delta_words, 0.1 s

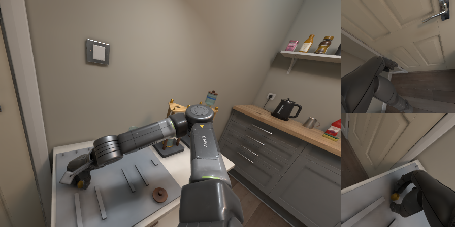R -220 473 334, 0 100 1, -92 0 39, 30, tips 15 24 125, 24 69 125, 7 69 126, -10 40 66, -21 40 60. L -440 116 1, 0 100 0, 92 0 -38, 96, tips 15 12 123, 21 -106 124, 4 -106 125, -13 -107 122, -28 -104 102. Base. Head -68 17. Camera 498, 9 37 92, 97 -23 0

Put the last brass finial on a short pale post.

R down 1 tipaway 0 close 7t500505500i500497500m500495500r500500500l500500500 L right 0 B500500500 E501500
